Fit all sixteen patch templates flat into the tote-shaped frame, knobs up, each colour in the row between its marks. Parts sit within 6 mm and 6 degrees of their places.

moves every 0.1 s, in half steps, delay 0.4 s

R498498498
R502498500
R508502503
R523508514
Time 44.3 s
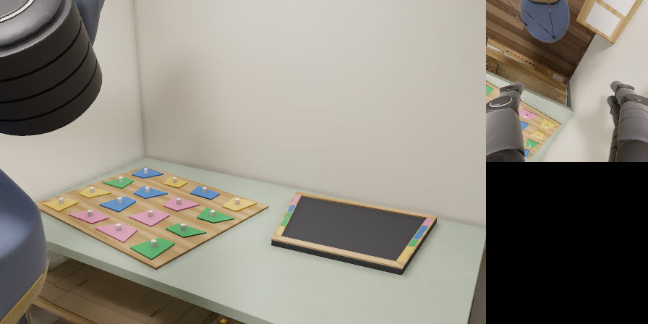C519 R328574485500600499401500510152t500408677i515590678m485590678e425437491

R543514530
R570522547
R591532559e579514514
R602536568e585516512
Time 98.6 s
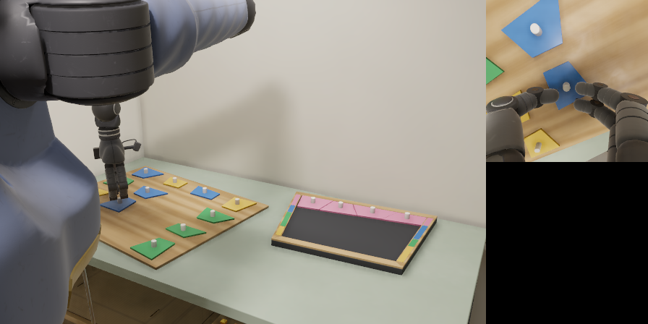C519 R406638575503600497536496407024t500476658i515522660m485522660e491505536

hold
hold
R498500498
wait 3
R496506500498500500500t500505500i500495500m500495500
R496516500
R496522498t500505500i500495500m500495500
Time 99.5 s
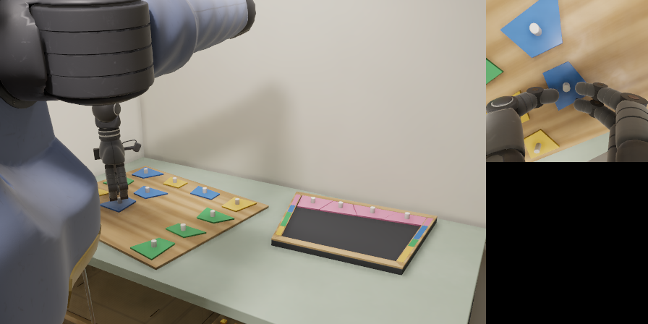C519 R406638575503600497536496407024t500476658i515522660m485522660e491505536

R498522498t500503500i500495500m500495500
R498514498t500503500i500495500m500495500
Rt500503500i500495500m500495500
Rt500503501i500500499m500495500
Rt500503500m500495500
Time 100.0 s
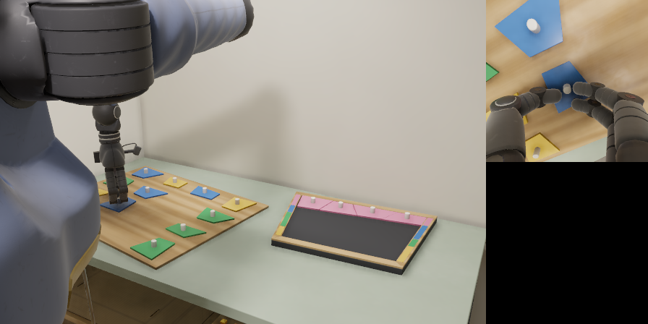C519 R405642575503600495536495407014t500481658i515517660m485518660e490509536

Rt500500501m500495500
Rt500499500i500499500m500500499
Rt500501499i500497499m500500499
Rt500503498i500495498m500499498
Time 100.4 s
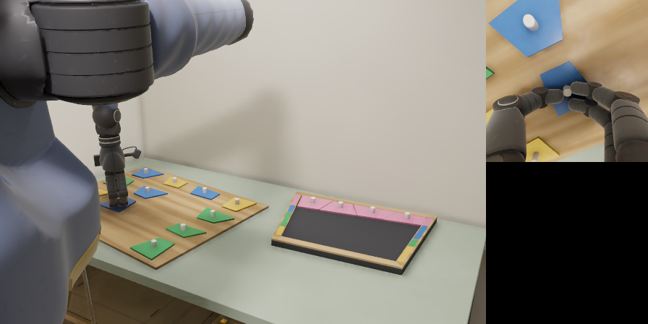C519 R405643575503600496536495407007t500484658i515515660m485512660e490509536

R500496498t500505498i500494497m500497498
R500484498i500495498
R502468498500502500500m500497499
R517454496500510500500i500494498m500498500
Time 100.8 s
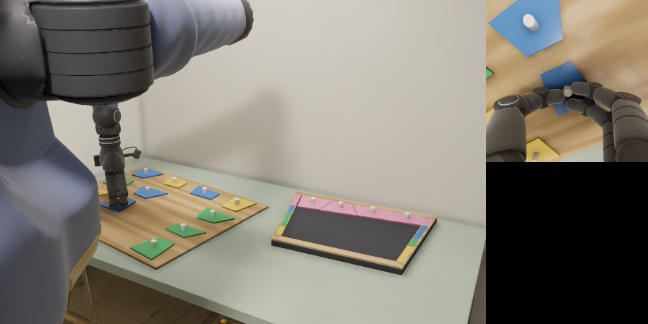C519 R405644575503600496536495407005t500485657i515515660m485510659e490509536

R537448490500518500500t500504498i500493497e544470486
R568462481500528500500t500505498m500499500
R595478475502540498500m500499500
R617494471502550498500
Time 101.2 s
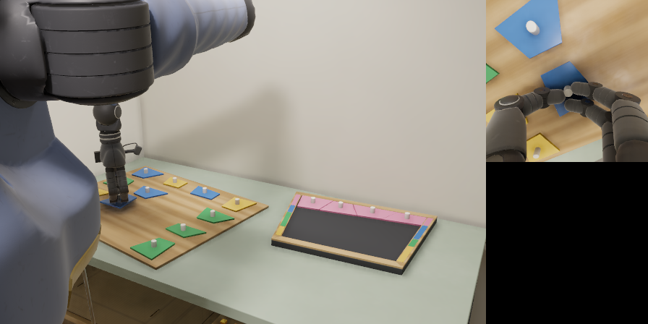C519 R407638575503600496533495406002t500486658i515515660m485506657e493506535

R625496472502554500500e616510445
R627498470502556500500e619504437
R630496468502556500500
R630496468500556498500
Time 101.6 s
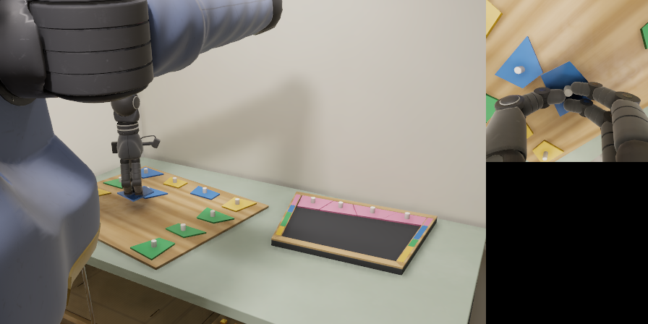C519 R427633570502600497505497400001t500486658i515515660m485505658e513503528

R630500468500556498500
R627496470500554500500e598506417
R630498468500554500500e593506413
R628496468502556500500e585508410
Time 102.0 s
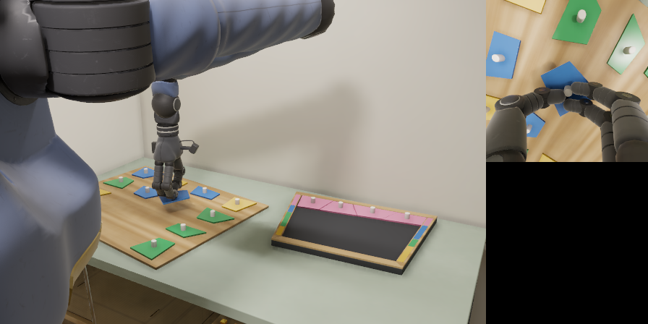C519 R455633564501600498463498407001t500486658i515515660m485505658e538505513

R630496468502556500500e582510405
R630496468500556500500e576510405
R630500468500556500500e567508406
R630498468500556500500
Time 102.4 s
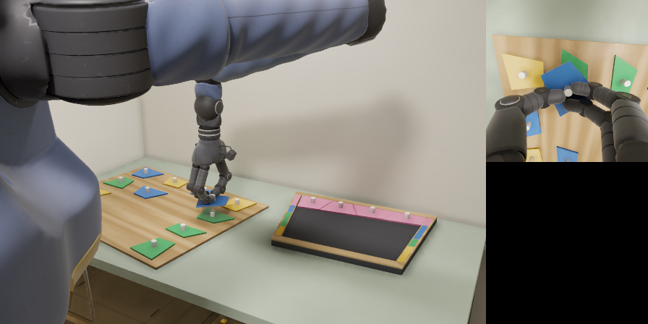C519 R483633557499600499429499430001t500486658i515515660m485505658e559506493

R630496468500556498500
R628498468500554498500
R627496470502554500500e543506410
R630496468500556500500e538504415
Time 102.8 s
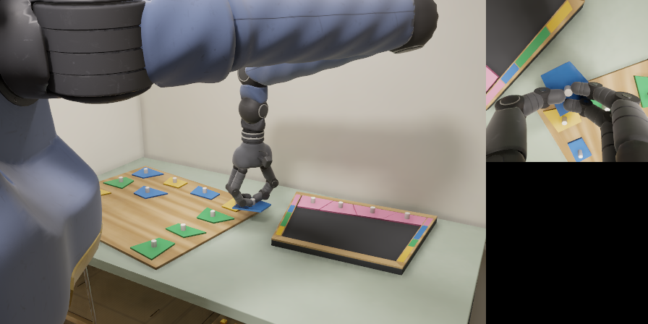C519 R512633551498600499406498466001t500486658i515515660m485505658e575507472

R630496468500556500500e532510421
R630496468500556500500e529510424
R628496468500554500500i500492496m500499500e523508434
R626496468500554500500e518506441
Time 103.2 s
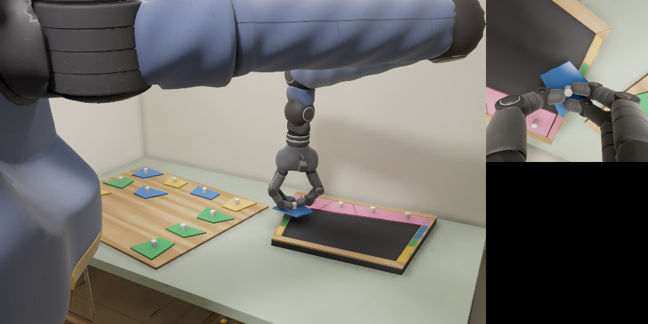C519 R541633544498600500400498507001t500486658i515515660m485505658e584509452

R624496470500554500500e511508449
R617496473500550500500e510508461
R605496474500546500500e509506471
R591496477500540500500e504504478
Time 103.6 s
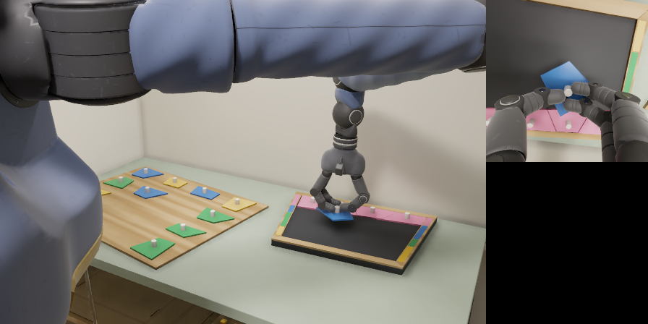C519 R569633538496600501412496547001t500486658i515515660m485504658e590510436

R574498481500532500500e501502488
R556498485500524500500
R539500488500518500500
R525506490500512498500
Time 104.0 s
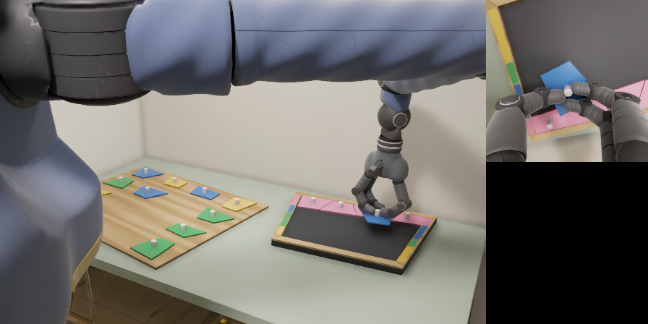C519 R592633532495600502433495574001t500486658i515515660m485504657e591511428

R515510495500506498500
R504512498
R498512498500502498500
R496508498
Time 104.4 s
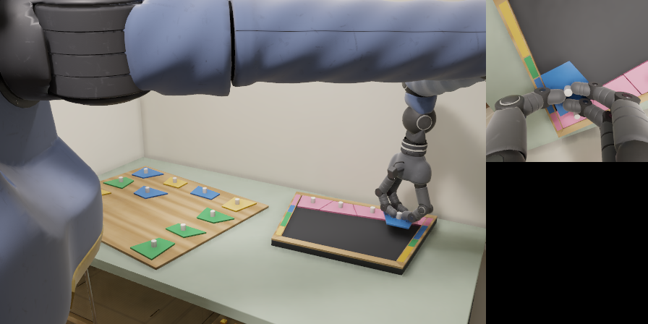C519 R603634530495600503445495583001t500486658i515515660m485504657e592512426

R498504498
R498500498
hold
hold
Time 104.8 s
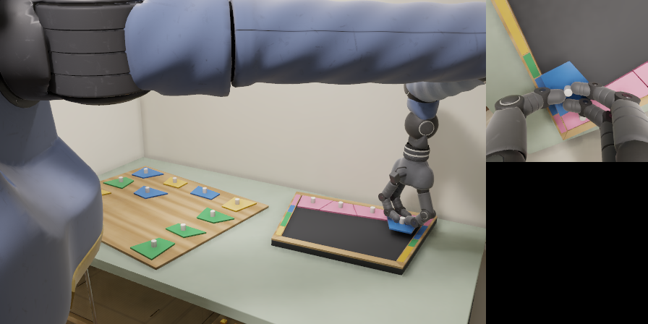C519 R603638530496600502446496584001t500486658i515515660m485504657e592513426

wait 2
R498496498500500502500
hold
R498500498498502498500
R496504498
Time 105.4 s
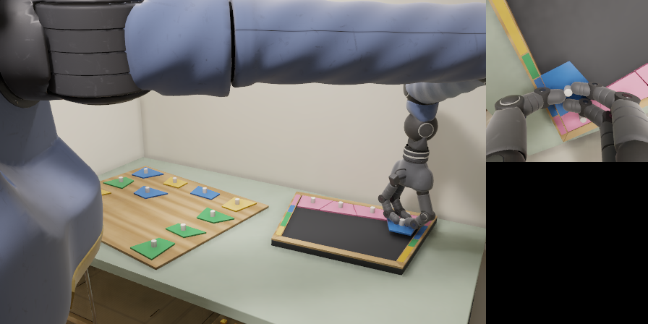C519 R603638530496600503446496584001t500486658i515515660m485504657e592513427

R496506500
R498508500
R502506498
R504502500
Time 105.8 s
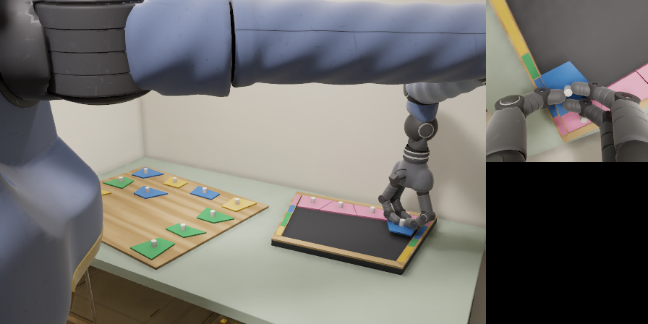C519 R603639530496600502447497585001t500486658i515515660m485504657e591513428

R502500500
R500500500
R498500500
hold
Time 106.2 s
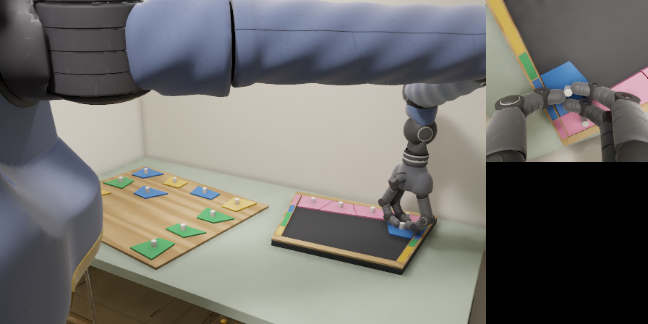C519 R604641530496600502447497585001t500486658i515515660m485504657e591513429

hold
R498498498t500503499i500495498
R498496498t500500501i500499500
Rt500498500i500501500m500502500
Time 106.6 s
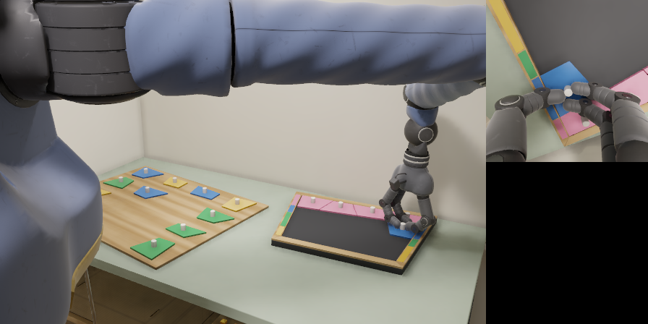C519 R604641530496600502447497585001t500486658i515515660m485504657e591514429

R498494500t500497500i500503500m500503500
Rt500495500i500504500m500505500
R496492498t500492500i500508500m500513501
R496484498t500493500m500514502
R494474499i500503499m500512502
R479466508498502500500
R462464518m500504501
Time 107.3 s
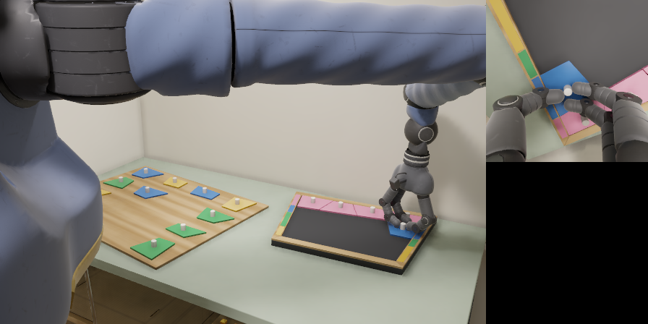C519 R604641530497600502447497585008t500482658i515518661m485508657e591514429

R436470536500504500500
R413482550500506500500e489496551
R394492560500508500500e483496567
R385496563500508500500e477498572
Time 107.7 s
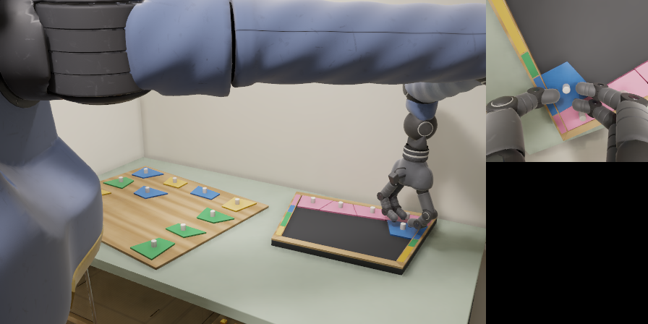C519 R602636532496600501448497585023t500476658i515523660m485521659e591512429

R381496565500508500500e476500580
R381496565500508500500e472502584
R381496565500508500500e468508585
R381496565502508502500e466508581
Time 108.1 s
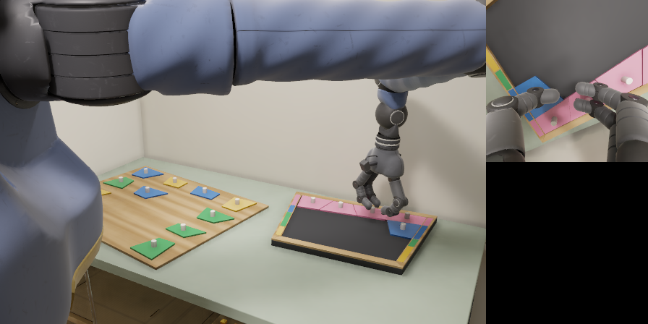C519 R583633543497600501452497588024t500476658i515523660m485522660e588511441

R379496567502508502500e459504586
R381496567502508500500
R381496565500508500500
R381498563500508502500
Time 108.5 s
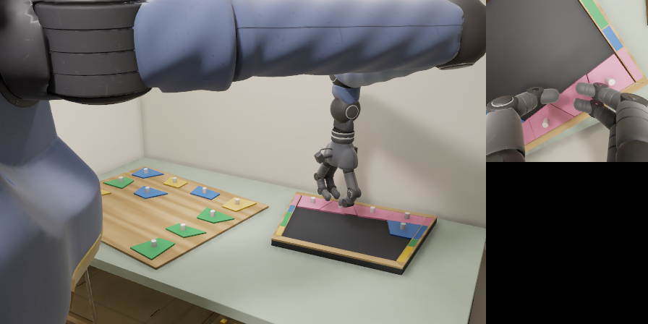C519 R557633558498600501457498590024t500476658i515523660m485522660e582511459

R379496567502508502500e441508589
R381496565502506500500e435506590
R381494565502506500500e431512588
R381494567502508500500e423510587
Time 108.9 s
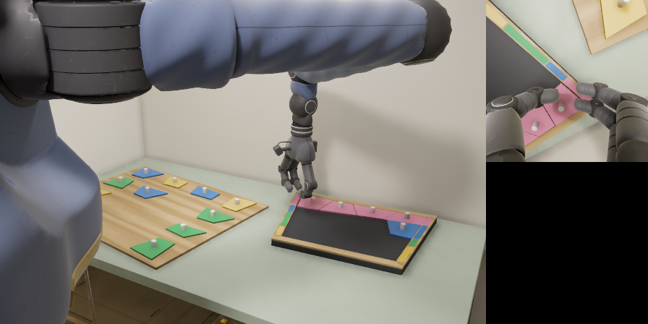C519 R532633572497600501463498593024t500476658i515523660m485522660e571513478

R381498565502508500500e419514585
R381496565502508500500e416512578
R381500563502508500500
R381492567502508500500e398484578
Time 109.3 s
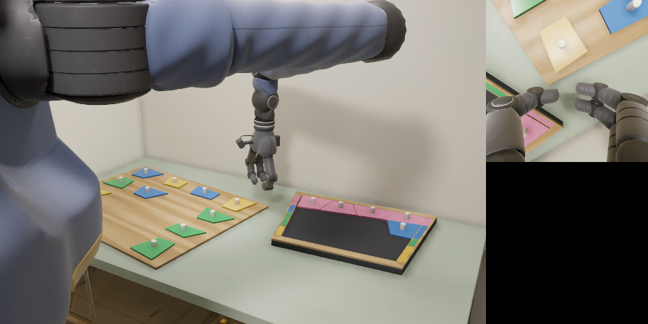C519 R506633587497600502468497595024t500476658i515523660m485522660e556514497

R381494565502508500500e392482578
R381492565502508500500e391502570
R383498563502508500500e387516565
R383498565502508500500e380516559
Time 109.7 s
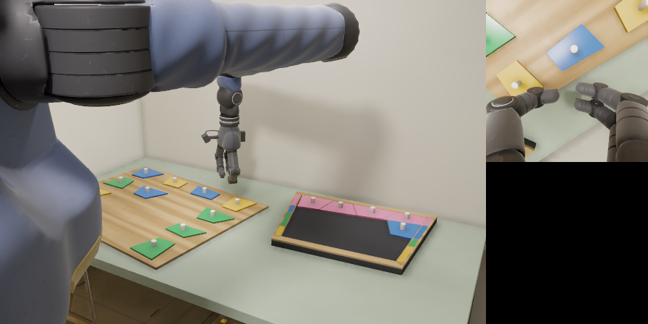C519 R481634602497600502474497597024t500476658i515523660m485522660e536514515

R383498563502508500500e374518554
R386496561502508500500
R394494558502508500500
R400498553502506498500
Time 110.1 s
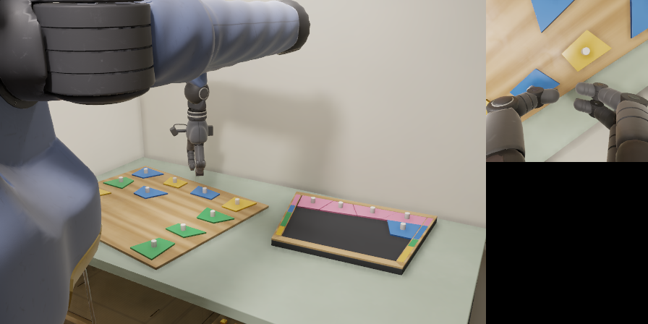C519 R456633617497600502480497598024t500476658i515523660m485522660e511514529

R417498544504504498500
R430498535504504500500
R449500527502504500500
R462504520
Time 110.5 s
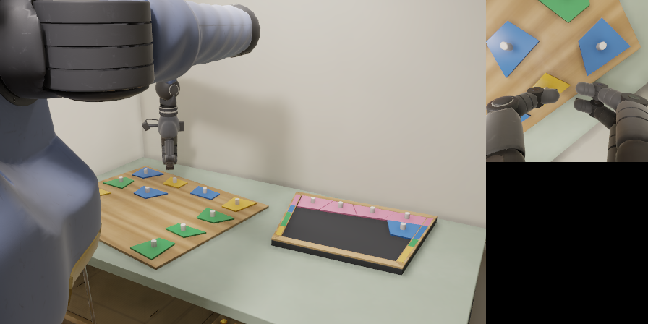C519 R432633630497600502486497599024t500476658i515523660m485522660e483517538

R475508512502502498500
R485512505
R492514501
R498514498
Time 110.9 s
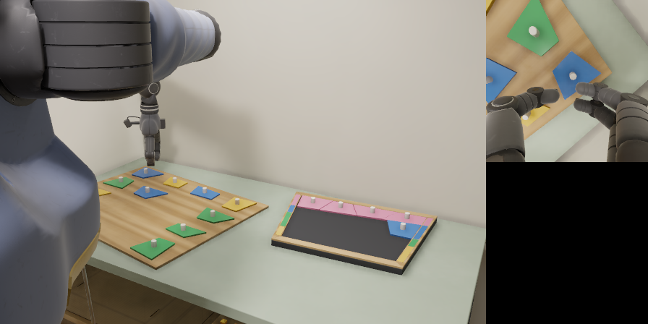C519 R418634638497600503489497599024t500476658i515523660m485522660e465520540

R498510496
R498506496
hold
hold
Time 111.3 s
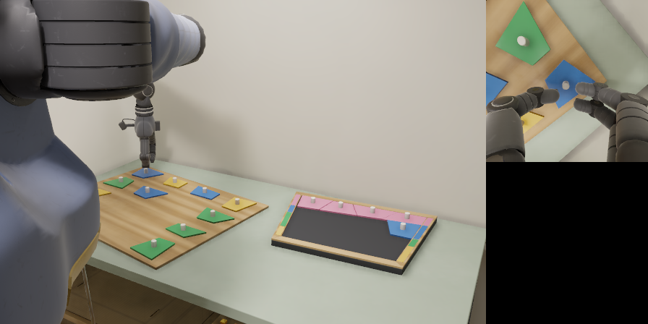C519 R415637640497600503490496599024t500476658i515523660m485522660e461523541

hold
hold
hold
R498498498
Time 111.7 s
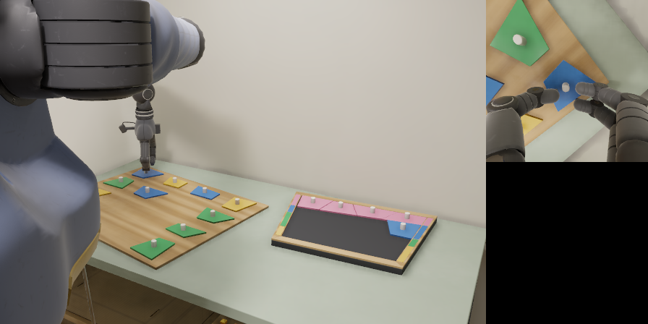C519 R415639640497600504490496599024t500476658i515523660m485522660e461524540

R498500496t500505500i500496500m500496500
R499506494i500495500m500495500
R501514494502502500500t500505500m500495500e492510501
R501520494t500503500i500495500m500495500
R500518496t500503500i500495500m500495500
R498510496i500495500m500495500
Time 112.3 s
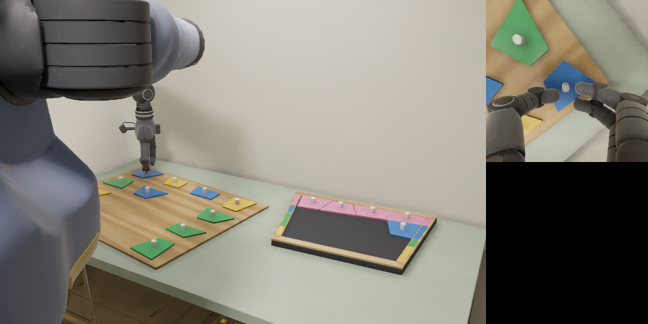C519 R415639640497600503490496599018t500480658i515520660m485520660e461524540

R498502496t500503500i500495500m500495500
Rt500503500i500501500m500495500
Rt500498500i500501500m500495500
Rm500495500
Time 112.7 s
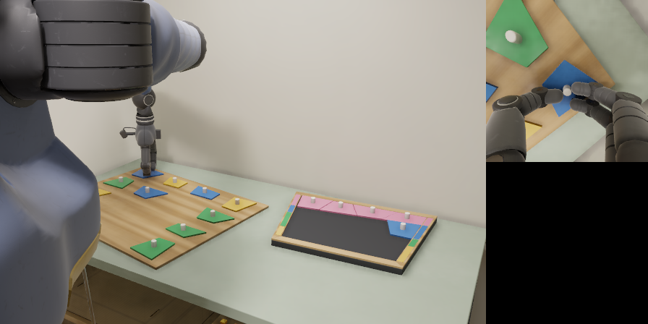C519 R416644639497600504491496599009t500483658i515515660m485514660e462525540

Rt500501499i500496499m500500499
Rt500505498i500494498m500499498
Rt500507498i500493498m500498498
R498496498
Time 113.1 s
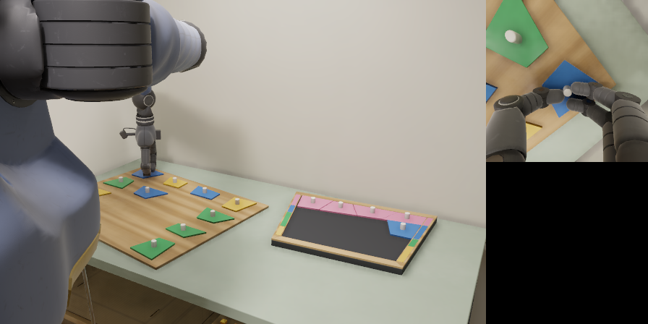C519 R416644639497600504491496599006t500483658i515515660m485508660e462525540

R498484498500498500500t500505498
R503468494t500502499i500495498m500501501
R517452486500490500500m500502501
R535450473500480500500i500496498
R562462458500464498500
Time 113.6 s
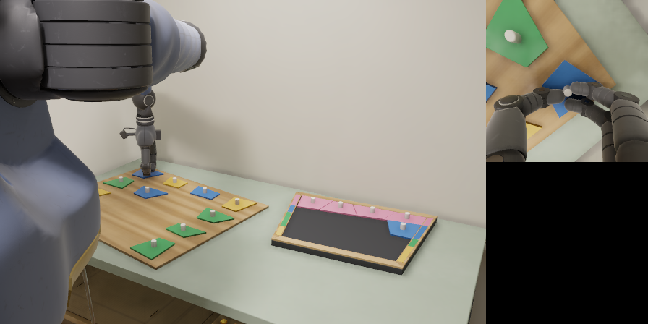C519 R416643639497600504490496599002t500485658i515514661m485506658e462525540

R586478444500450498500i500495498e604466482
R605492434498440498500t500504498i500495497m500499499e617464475
R616496427498434496500i500494497
R618502421496430496500t500505497m500498499
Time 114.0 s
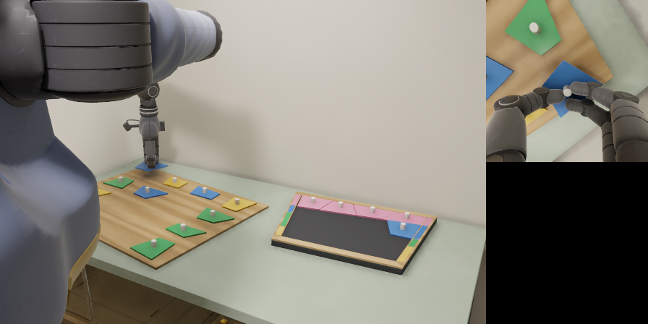C519 R424634634497600505475495597003t500485658i515514661m485508659e478517539

R618492427496430498500i500493496
R618498425496432498500e599468453
R620498423498432496500t500506497m500498500e598462447
R618496423498432498500e592468445
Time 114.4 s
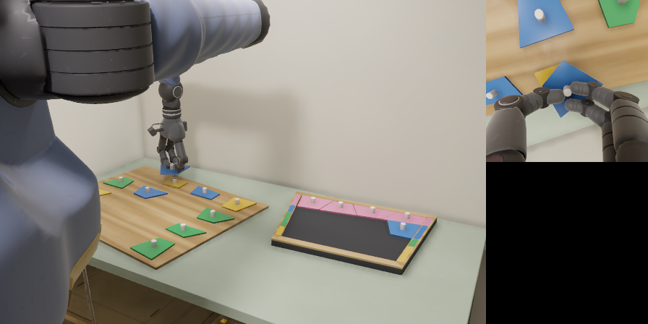C519 R448633620498600504433496574003t500485658i515514661m485507658e506508531

R618496425496432498500e584470444
R618496425496432498500e578468441
R618498425496432498500e578480437
R618498425496432498500e585500428
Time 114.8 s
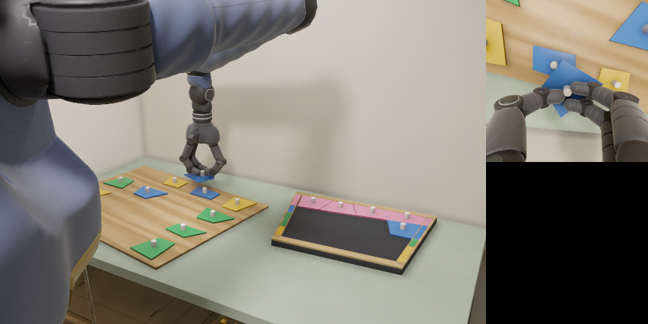C519 R474633603499600502405498531002t500486658i515514661m485505658e529500519

R618496427496432498500e584508424
R618498425496432498500e580520421
R618496425496430498500
R616496425498432498500
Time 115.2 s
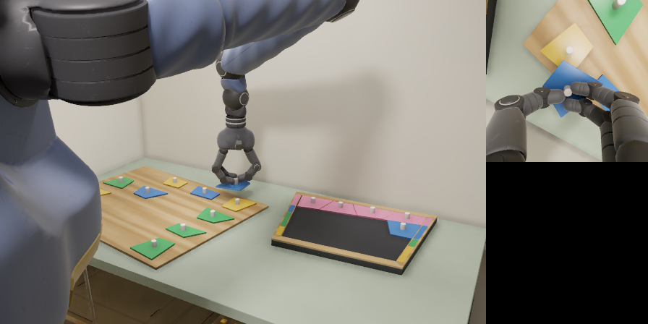C519 R500633587499600501402499480001t500486658i515514661m485505658e548495503

R616494425498432498500
R616496425496432498500e549490426
R618498427496432498500
R615498429496432500500e553522413
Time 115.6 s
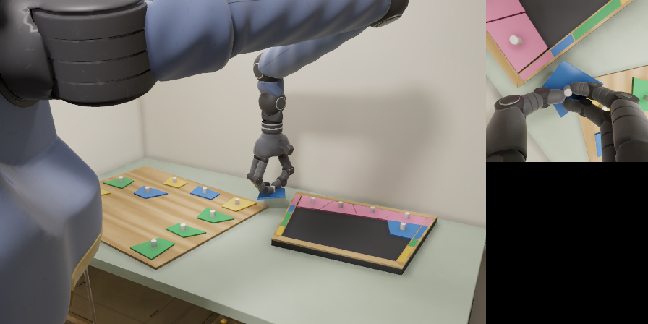C519 R526633571500600499425500434001t500486658i515514661m485505658e566495484

R614498427496434500500e553550409
R607496430496438498500e544552416
R595496437496444498500
R579496447496452500500
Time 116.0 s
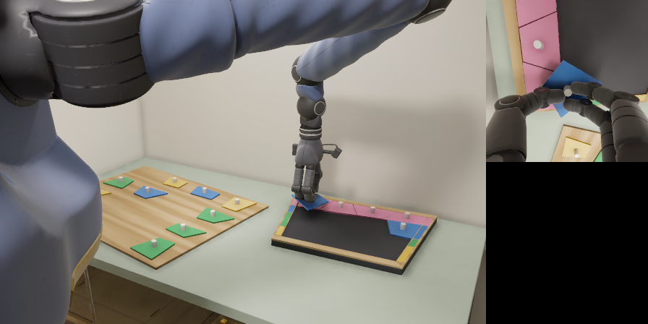C519 R551633556501600498467498406001t500486658i515514661m485505658e578495465

R566496458496460500500
R550500465498468498500
R537502473498478498500
R524506484498486500500
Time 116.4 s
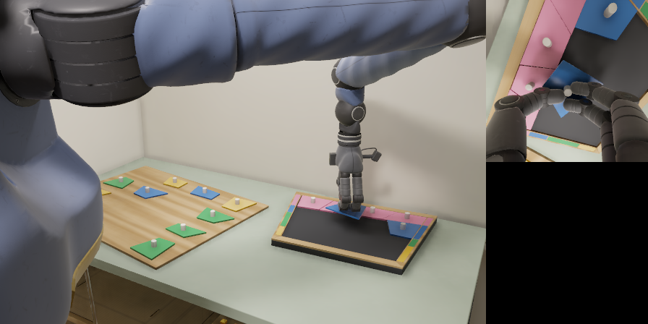C519 R573633542502600497509496400001t500486658i515514661m485505658e586501447

R513510491500492500500
R505512494e500520502
R498512496e500522504
R498508498e500516504
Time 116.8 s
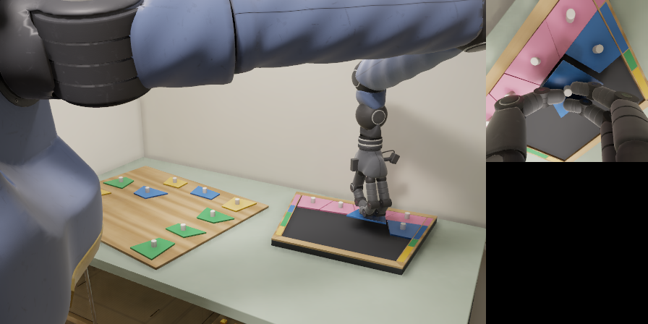C519 R582634537503600496527495404001t500486658i515514661m485505658e588502442

R498504498
hold
hold
hold
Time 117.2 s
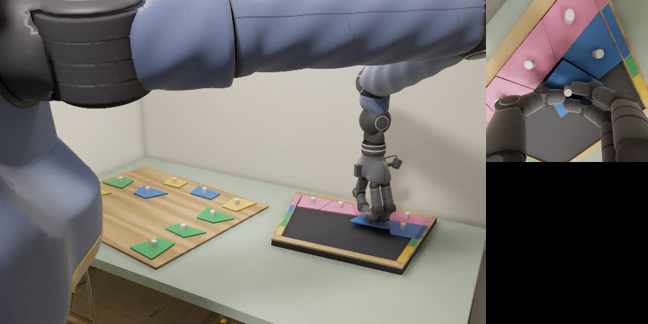C519 R583638536503600496528495404001t500486658i515514661m485505658e588505441

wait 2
R498500502
R496504502502502500500
R496508502
R498508500502502500500
R500504500
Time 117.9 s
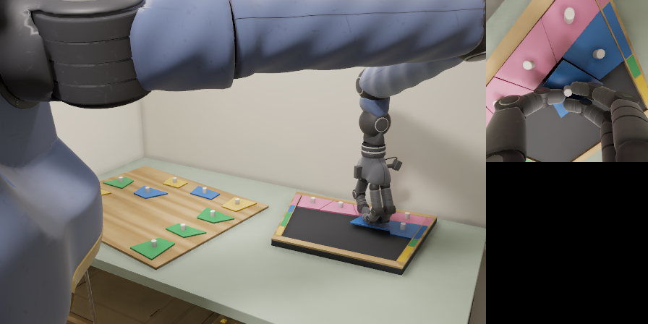C519 R583639536503600496528495404001t500486658i515514661m485505658e588506441

R504502500
R502502500
R500502498
hold
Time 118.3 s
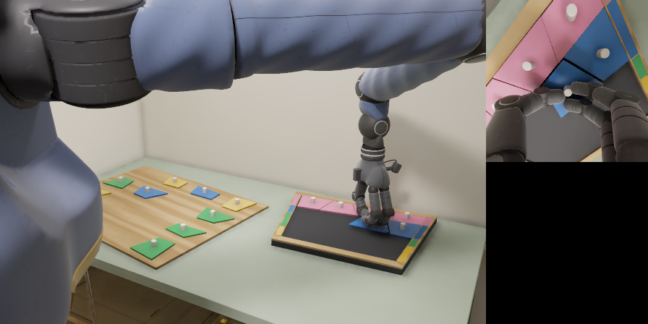C519 R583641537502600497527496404001t500486658i515514661m485505658e588507442

hold
hold
Rt500503499i500496499
R498498498t500500501i500499500
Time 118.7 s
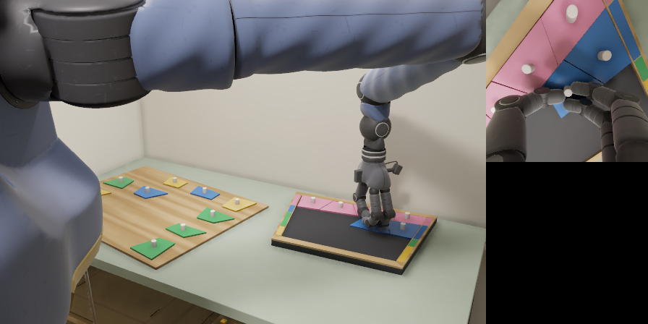C519 R583641537503600497527497404001t500486658i515515661m485505658e588507442

R498496498t500498500i500501500m500502500
Rt500497500i500503500m500503500
R498496498t500495500i500504500m500505500
R498492498t500491501i500508500m500513501
R496484498t500489502m500514502
R494474499t500495500i500504499m500512502
R480466504i500501499
R461462512
R431470523500498500500
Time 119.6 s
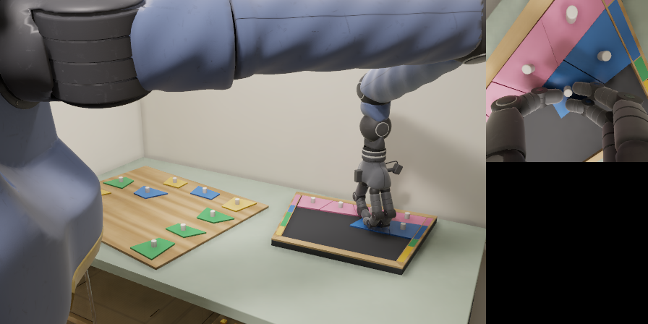C519 R583641537502600497527496404015t500479659i515521661m485513658e588507441

R406482533m500501500e481486554
R386492537498498500500
R375494542
R373498544500498502500
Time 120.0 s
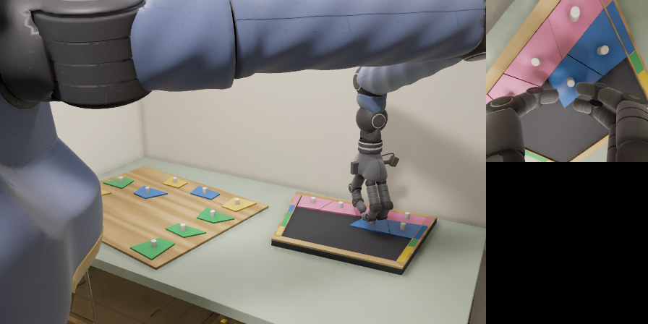C519 R578634539503600497527497404024t500475659i515523660m485522660e587505443

R373498542500496502500e462496583
R373496542
R373496544
R373498544500498500500
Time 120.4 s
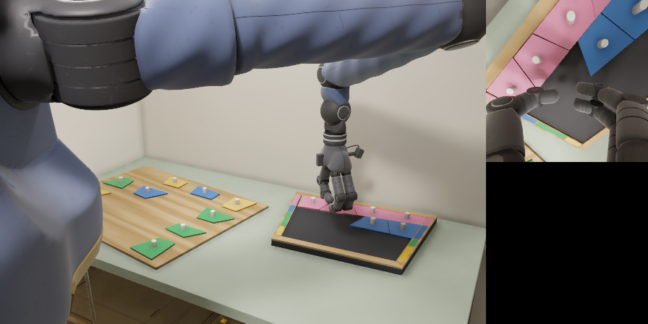C519 R553633548503600497528496404024t500476659i515523660m485522660e581503459

R373496544e444500585
R373496542e435498588
R373494542500498502500e434502584
R371496544e430508582
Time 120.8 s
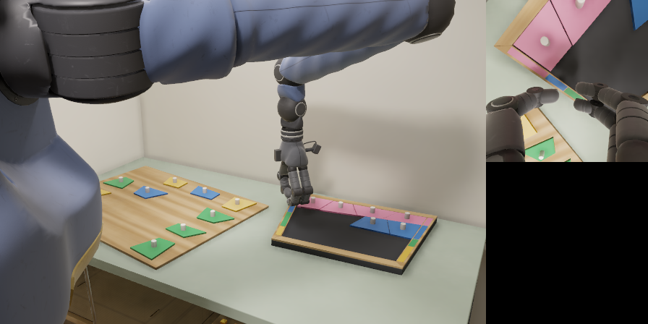C519 R526633558503600496530496405024t500476659i515523660m485522660e571502478

R371498542502498500500e422510581
R373496542502496500500
R373494544
R373496544500498500500
